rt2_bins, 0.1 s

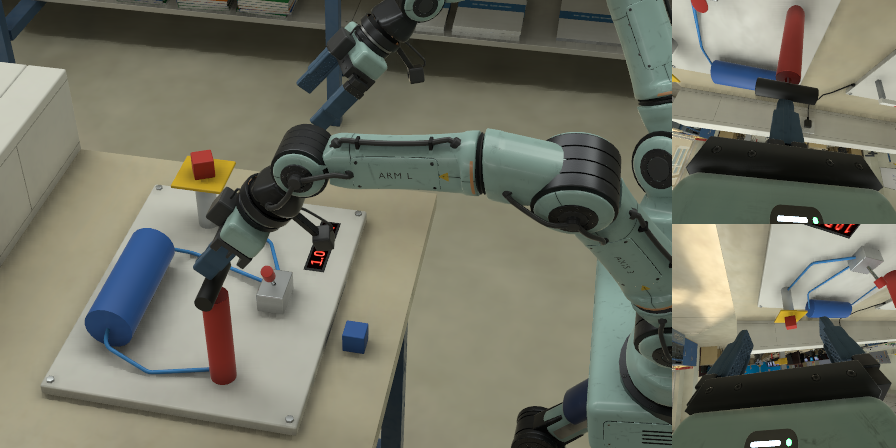R 482 -112 215, 63 30 -72, -43 90 0, 94. L 524 280 218, 59 0 -81, 0 100 0, 0. Camera 123 1263 1144, 18 -75 -64, -98 -22 -1

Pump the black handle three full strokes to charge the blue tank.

0 128 128 128 128 128 128 0 128 128 141 128 128 128 255
